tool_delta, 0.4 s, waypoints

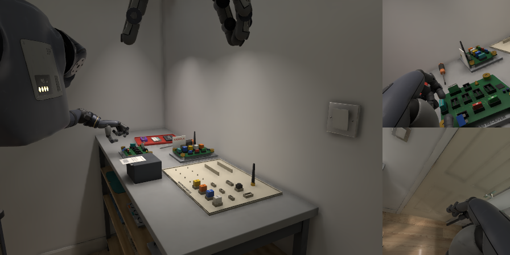R -9 -40 304, 0 100 0, 100 0 6, 96, tips 15 -12 123, 21 106 124, 4 106 125, -13 107 122, -28 104 102. L -342 334 1236, 48 88 -8, -80 40 -45, 16, tips 17 -25 106, 17 -68 107, 6 -44 74, -10 -40 66, -21 -40 60. Base. Camera 414, 0 21 98, 100 0 0

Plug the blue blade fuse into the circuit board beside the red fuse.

R500500500 L493511509516514504499t500500500i500500500m500500501r500500500l500501500 B500500500
